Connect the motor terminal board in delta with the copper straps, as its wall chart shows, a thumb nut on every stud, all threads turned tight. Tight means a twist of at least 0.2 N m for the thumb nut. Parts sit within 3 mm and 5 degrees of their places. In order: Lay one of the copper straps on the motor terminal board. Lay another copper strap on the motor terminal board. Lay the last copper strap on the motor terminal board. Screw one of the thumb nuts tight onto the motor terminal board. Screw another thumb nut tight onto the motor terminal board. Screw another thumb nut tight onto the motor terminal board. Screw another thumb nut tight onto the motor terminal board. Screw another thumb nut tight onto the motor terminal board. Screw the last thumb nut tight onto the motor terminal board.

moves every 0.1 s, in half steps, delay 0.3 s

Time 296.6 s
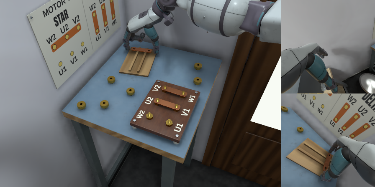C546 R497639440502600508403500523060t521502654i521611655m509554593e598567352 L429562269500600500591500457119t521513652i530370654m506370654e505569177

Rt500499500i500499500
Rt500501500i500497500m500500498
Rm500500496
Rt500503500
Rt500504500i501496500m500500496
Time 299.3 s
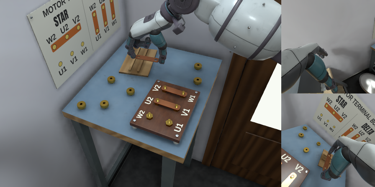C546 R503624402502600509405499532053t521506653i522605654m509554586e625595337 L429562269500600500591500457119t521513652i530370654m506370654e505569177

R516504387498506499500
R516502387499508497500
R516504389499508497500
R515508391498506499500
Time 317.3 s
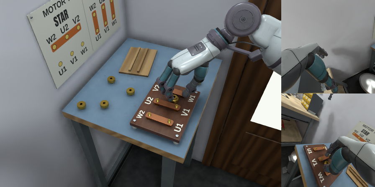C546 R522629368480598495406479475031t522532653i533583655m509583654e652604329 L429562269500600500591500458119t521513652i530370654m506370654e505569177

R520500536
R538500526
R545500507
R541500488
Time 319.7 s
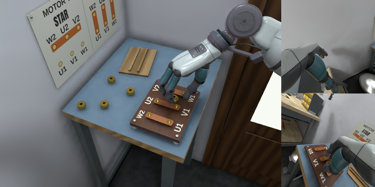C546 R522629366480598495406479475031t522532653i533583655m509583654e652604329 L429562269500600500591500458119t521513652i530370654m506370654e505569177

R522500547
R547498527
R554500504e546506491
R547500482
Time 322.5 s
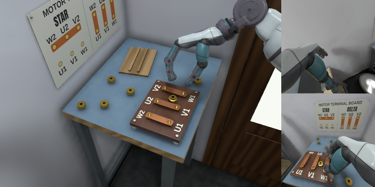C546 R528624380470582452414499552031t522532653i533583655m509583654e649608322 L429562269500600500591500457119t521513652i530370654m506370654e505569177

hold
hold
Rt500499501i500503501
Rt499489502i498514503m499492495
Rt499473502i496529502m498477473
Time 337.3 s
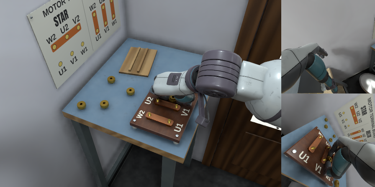C546 R522638371520589541410500544008t524538634i526579636m509554593e646609321 L429562269500600500591500457119t521513652i530370654m506370654e505569177

hold
Rt501506498i501494498m500500496
Rm500500496
Rm500500496
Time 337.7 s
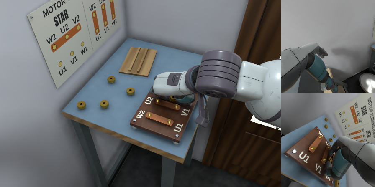C546 R522638371520589541410500544009t524536633i527577635m509553589e646609321 L429562269500600500591500457119t521513652i530370654m506370654e505569177

Rm500500496
Rm500500496
hold
R500500500m500501497
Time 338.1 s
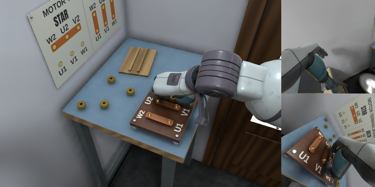C546 R522638371520589541410500544009t524536633i527577635m509553584e646609321 L429562269500600500591500457119t521513652i530370654m506370654e505569177

R500498500
R500494500
R500490500m500501498
R500480500
R500466500
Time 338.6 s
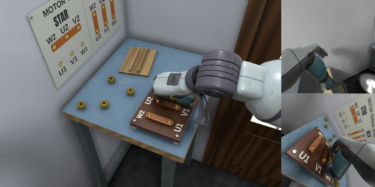C546 R522638371520589541410500544009t524536633i527577635m509554580e646609321 L429562269500600500591500457119t521513652i530370654m506370654e505569177

R500456504497504505500
R502454511490508512500
R504462519484514521500
R505472529479516525500
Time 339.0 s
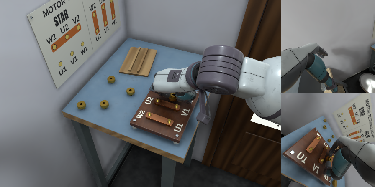C546 R522633371519589541410499544009t524536633i527577635m509555578e645608322 L429562269500600500591500457119t521513652i530370654m506370654e505569177

R506484535477518528500
R507492540479518529500
R507500540480518528500
R507502540480518528500
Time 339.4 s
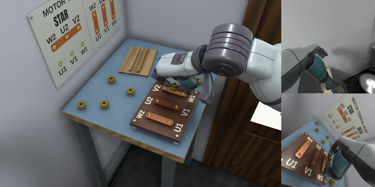C546 R522626375509595529415492553009t524536633i527577635m509555578e646609321 L429562269500600500591500457119t521513652i530370654m506370654e505569177

R507502540480518528500
R509504539482518529500
R507504540481518530500
R509506539479518529500
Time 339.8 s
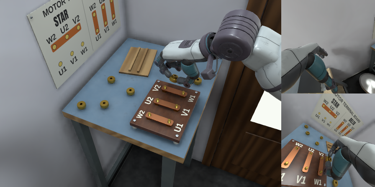C546 R523626383493599513425486565009t524536633i527577635m509555578e647611317 L429562269500600500591500457119t521513652i530370654m506370654e505569177

R507506540480518528500
R509504539480518528500
R507506538480518528500
R508506539481518530500
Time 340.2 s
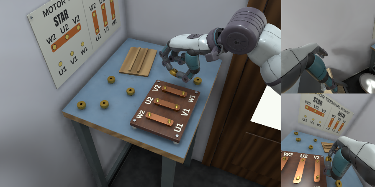C546 R524627390474597501438483576009t524536633i527577635m509555578e648613313 L429562269500600500591500457119t521513652i530370654m506370654e505569177

R507506538481518530500
R508508539480518528500
R507506538480518528500
R507508538480518528500
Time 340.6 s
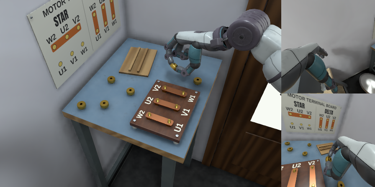C546 R524628398455589492451483586009t524536633i527577635m509555578e646615308 L429562269500600500591500457119t521513652i530370654m506370654e505569177

R508512536480518528500
R508514536480520528500
R507520530480520528500
R505528525479518529500e490506479
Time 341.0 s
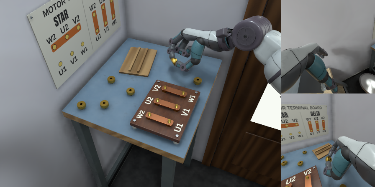C546 R525629405437577486465489593009t524536633i527577635m509555578e643615306 L429562269500600500591500457119t521513652i530370654m506370654e505569177

R504540519482516524500e514502497
R502554511489510517500e523500505
R501556506496506507500e515500502
R501546503e504500498
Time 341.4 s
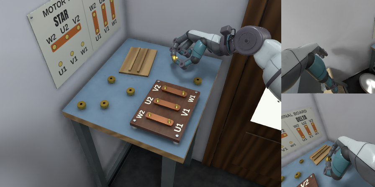C546 R526633411422560485479497598009t524536633i527577635m509555578e642616303 L429562269500600500591500457119t521513652i530370654m506370654e505569177

R500528500e501500498
Re501500498
hold
hold
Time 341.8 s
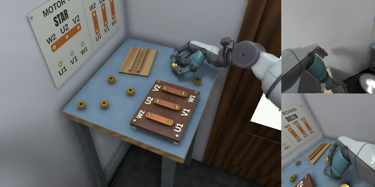C546 R526643412418556486483500598009t524536633i527577635m509555578e644616304 L429562269500600500591500457119t521513652i530370654m506370654e505569177

hold
hold
R500502500t500504499i500495498
Rt500501500i500498500
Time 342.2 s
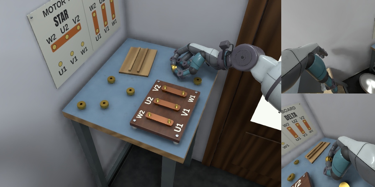C546 R526644412419556486483500598009t524536633i527577635m509555578e644616303 L429562269500600500591500457119t521513652i530370654m506370654e505569177

Rt500499500i500501500
hold
Rt500499500i500501500
Rt500499500i500501500
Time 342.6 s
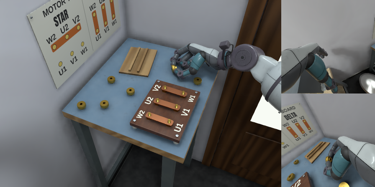C546 R526644412419556486483500598010t524536633i527578636m509555578e644616304 L429562269500600500591500457119t521513652i530370654m506370654e505569177

Rt500496500i500503500
Rt500492501i499509499m500499504
Rt500490501i498511499m500498508
Rt500495500i499508500m500498509
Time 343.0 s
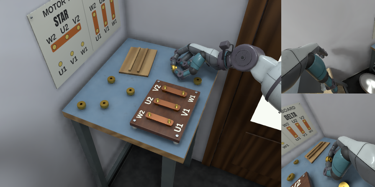C546 R526644412419556486483500598014t524534633i527580635m509555578e644616303 L429562269500600500591500457119t521513652i530370654m506370654e505569177

Ri499503500m500500508
Rm500501506
Rt500501500
Rm500501502
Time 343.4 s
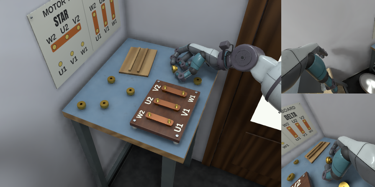C546 R526644412419556486483500598026t524525633i525590635m509553588e644616303 L429562269500600500591500457119t521513652i530370654m506370654e505569177

R500498500
R502496501
R504492500
R506484502502500494500
R506478502502500485500
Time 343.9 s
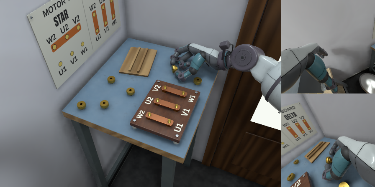C546 R526644412419556486483500598026t524526633i525590635m509555592e644616303 L429562269500600500591500457119t521513652i530370654m506370654e505569177

R502474501505500474500
R500480500505500465500
R498482499506500461500
R498484499507500459500m500500501
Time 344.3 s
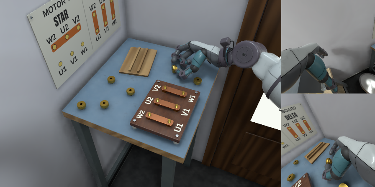C546 R527641412422562487483500599026t524526633i525590635m509555592e643616304 L429562269500600500591500457119t521513652i530370654m506370654e505569177

R496484500507500459500
R494482501507500459500
R494484498507500459500
R492484497507500459500
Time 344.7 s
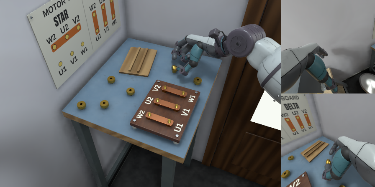C546 R528638412441580490483500599026t524526633i525590635m509555593e638614307 L429562269500600500591500457119t521513652i530370654m506370654e505569177

R492486497507500459500
R491484499507500459500
R491486499507500459500
R489488498505500458500
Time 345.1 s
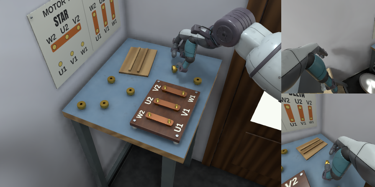C546 R528635412465594494483500599026t524526633i525590635m509555593e631611313 L429562269500600500591500457119t521513652i530370654m506370654e505569177

R488490497505500458500
R487486499507500459500
R487488499507500459500
R487492499507500459500
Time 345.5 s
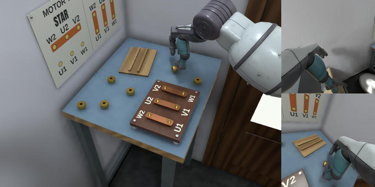C546 R527633412493600499483500599026t524526633i525590635m509555593e623606319 L429562269500600500591500457119t521513652i530370654m506370654e505569177

R483498496506500461500
R483506496506500461500
R485510498507500459500
R487512499507500459500
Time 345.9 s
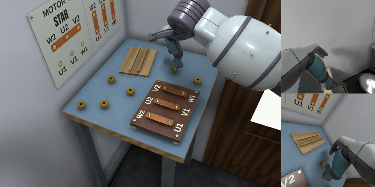C546 R526631412521598504483499599026t524526633i525590635m509555593e613600325 L429562269500600500591500457119t521513652i530370654m506370654e505569177

R487514499506500461500
R487514499506500461500
R487516499506500461500
R488516500506500461500
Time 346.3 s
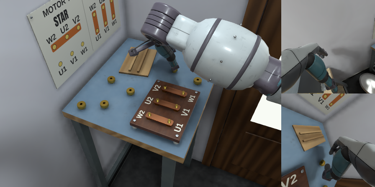C546 R524632412547588509483499599026t524526633i525590635m509555593e603593328 L429562269500600500591500458119t521513652i530370654m506370654e505569177

R491514499505500465500
R493510500506500473500
R496506500502498485500
hold
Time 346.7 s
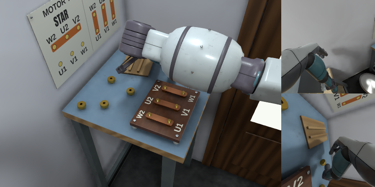C546 R523635412569571512483500599026t524526633i525590635m509555593e591585328 L429562269500600500591500458119t521513652i530370654m506370654e505569177

hold
hold
hold
hold
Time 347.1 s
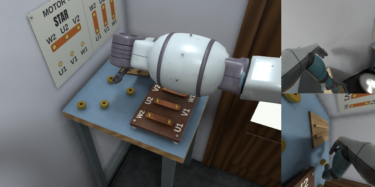C546 R522635412576564513482500598026t524526633i525590635m509555593e587583328 L429562269500600500591500457119t521513652i530370654m506370654e505569177

R507510500
R517520499
R526528500
R528528501
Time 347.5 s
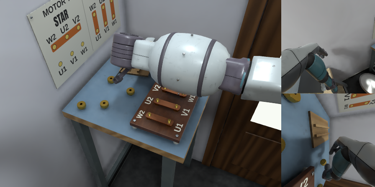C546 R522636412575564513482500598026t524526633i525590635m509555593e588584328 L429562269500600500591500457119t521513652i530370654m506370654e505569177

R524524503
R517518504
R508510503
hold
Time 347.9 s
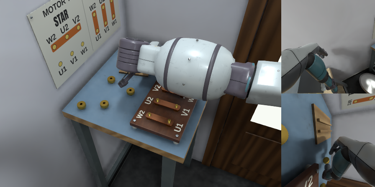C546 R527641412575564513482500598026t524526633i525590635m509555593e593587328 L429562269500600500591500457119t521513652i530370654m506370654e505569177

hold
Rt500502500i500499500
Rt500506500i501495501
Rt500509500i501492501
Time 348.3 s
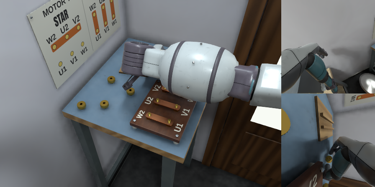C546 R529643412575564513482500598025t524526633i525590635m509555593e593588328 L429562269500600500591500457119t521513652i530370654m506370654e505569177

Rt500510500i501490500
Rt500508500i501490500
Ri501495500
Rt500494499i500499499m500500499
Rt500496498i500497497m500500497
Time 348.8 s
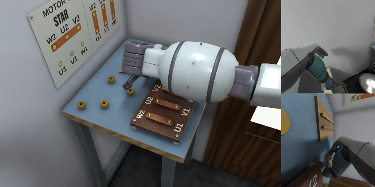C546 R529643412575564513482500598011t524536634i526581636m509555593e593588328 L429562269500600500591500457119t521513652i530370654m506370654e505569177

Rt501500498i501495497m500499496
Rm500500496
Rt501505499i501495499m500500496
Rt500505499i501494499m500500496
